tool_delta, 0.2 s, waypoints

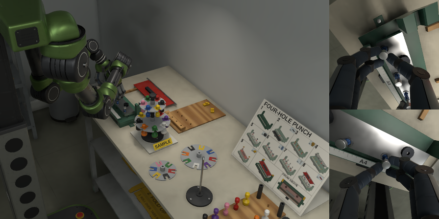R -222 1137 1677, 8 100 -1, 88 -7 -47, 6, tips 0 -10 145, 12 16 146, -12 10 145. L -298 1147 1811, -4 100 1, 100 4 3, 5, tips 0 12 145, 12 -14 147, -12 -7 145. Base. Camera 2038, 1 58 81, 100 -2 0

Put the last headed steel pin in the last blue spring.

R500499507500500500494t500503499i500492497m500501500 L500500500500500500495t500496499i500508497m500500500 B500500500
